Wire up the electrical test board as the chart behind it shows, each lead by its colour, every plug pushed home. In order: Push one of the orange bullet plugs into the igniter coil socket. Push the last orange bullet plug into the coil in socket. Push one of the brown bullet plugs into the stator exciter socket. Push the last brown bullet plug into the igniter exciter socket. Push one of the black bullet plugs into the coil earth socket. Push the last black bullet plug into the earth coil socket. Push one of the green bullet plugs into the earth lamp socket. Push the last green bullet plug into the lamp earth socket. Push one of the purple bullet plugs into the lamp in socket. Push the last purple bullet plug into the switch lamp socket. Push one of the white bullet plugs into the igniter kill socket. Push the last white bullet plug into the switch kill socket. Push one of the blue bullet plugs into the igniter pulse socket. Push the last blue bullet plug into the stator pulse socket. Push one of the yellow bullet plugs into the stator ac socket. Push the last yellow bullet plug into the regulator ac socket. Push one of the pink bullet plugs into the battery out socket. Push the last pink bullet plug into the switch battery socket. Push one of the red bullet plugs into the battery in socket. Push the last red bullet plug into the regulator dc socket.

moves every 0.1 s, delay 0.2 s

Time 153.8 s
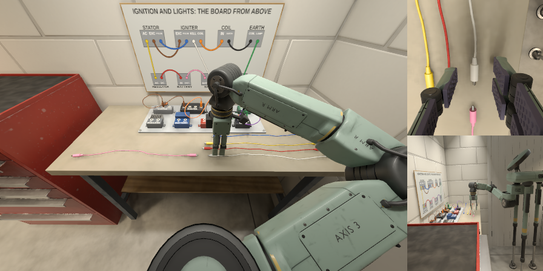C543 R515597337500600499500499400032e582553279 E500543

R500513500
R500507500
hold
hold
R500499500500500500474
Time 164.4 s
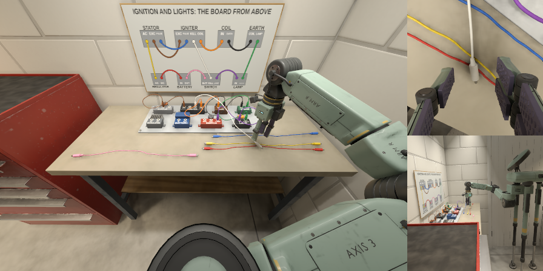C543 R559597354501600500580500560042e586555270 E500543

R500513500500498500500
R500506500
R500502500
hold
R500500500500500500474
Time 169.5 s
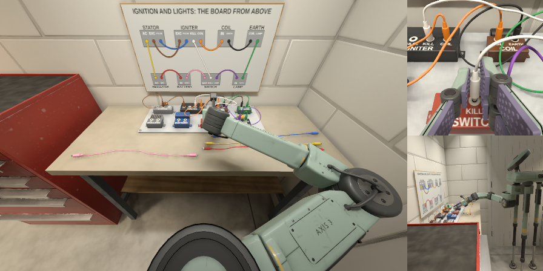C543 R511590387500546589600500500011e585575283 E500543

R499502493499500500490
R499503495
R500505498
R500508499e500498499
R500511499e500499499
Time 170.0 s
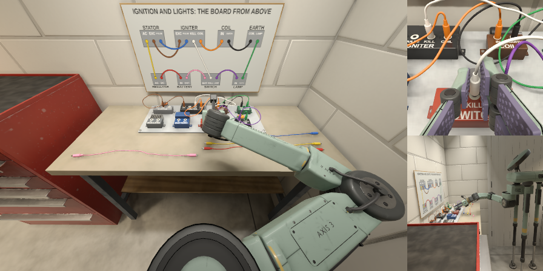C543 R511590386500546589600500500011e585575282 E500543

R500513499e500505500
R500515500e501506502
R500513500
hold
hold
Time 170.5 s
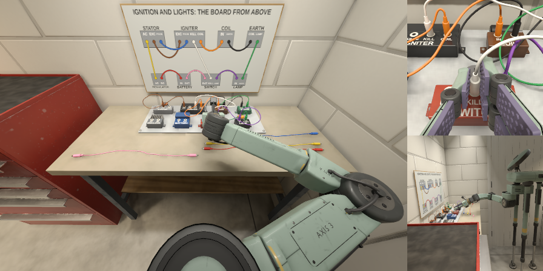C543 R511594386500544590600500500010e585578282 E500543

hold
R500507500
R500502500496500500510
R500501500
hold
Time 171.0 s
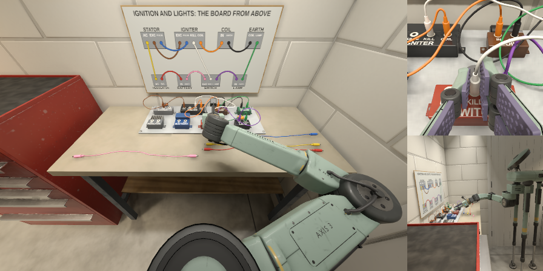C543 R510594385500546589600499500013e585577282 E500543

hold
R500498498
R500490488499501501500
R500482479498502503500
R500484481495504507500
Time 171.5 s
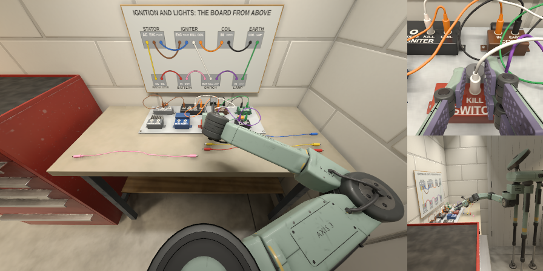C543 R510591382501548588600501499021e586575281 E500543

R501491489491506511500
R501494493489508513500e497489505
R500494493489509512500e496489508
R500493494489509512500e495493510
R501494494489510512500e495492509
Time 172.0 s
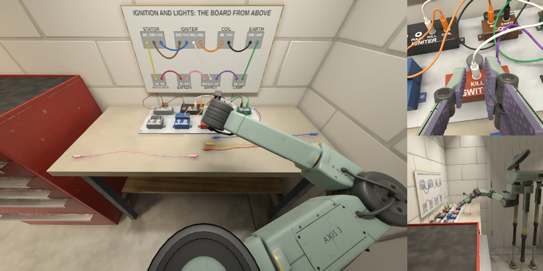C543 R511586376501560580597517486021e585570281 E500543

R501493494489511512500e495491509
R501492494489511511500
R502492496489511510500
R502492496489512510529
R503493496489513510500
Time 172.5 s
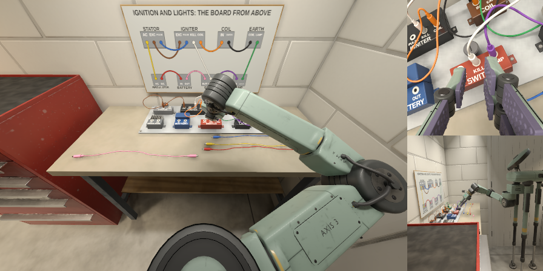C543 R511582373500575566587532463021e582566286 E500543

R504493496489513509500
R506497496489513508500
R506501495489513508500
R506505495489513507500
R505507496489513506500
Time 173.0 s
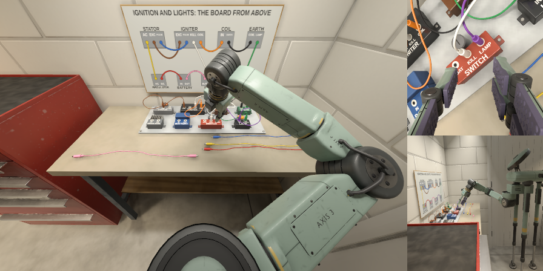C543 R514579371500587548569535436049e579561290 E500543

R505508496489514506500e496493504
R504509496489515506500e497485499
R504509496489515505500e496484500
R504508496489514504500e495491504
R504509497489515504500
